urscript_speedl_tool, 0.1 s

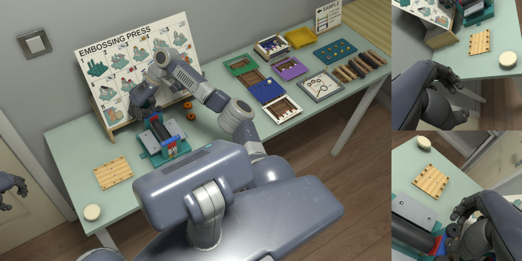R -185 981 788, 0 100 0, -86 0 -51, 29, tips 15 25 125, 24 69 125, 6 69 125, -10 40 66, -21 39 59. L -522 922 424, 0 100 0, -48 0 -88, 33, tips 15 -23 124, 24 -71 126, 6 -71 126, -10 -40 66, -22 -39 59. Base. Camera 1124, 0 81 59, 100 0 0

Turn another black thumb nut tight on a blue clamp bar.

speedl(in_tool([0.000, 0.000, 0.000, 0.00, 0.00, 0.00]), a=5) # right
rq_move(195) # right
set_thumb([0.003, 0.064, -0.011]) # right
set_index([0.000, -0.041, 0.000]) # right
set_middle([0.000, -0.041, 0.000]) # right
set_ring([0.000, 0.000, 0.000]) # right
set_little([0.000, 0.000, 0.000]) # right
speedl(in_tool([0.000, 0.000, 0.000, 0.00, 0.00, 0.00]), a=5) # left
rq_move(166) # left
set_thumb([0.000, 0.000, 0.000]) # left
set_index([0.000, 0.000, 0.000]) # left
set_middle([0.000, 0.000, 0.000]) # left
set_ring([0.000, 0.000, 0.000]) # left
set_little([0.000, 0.000, 0.000]) # left
set_base([0.000, 0.000, 0.00])
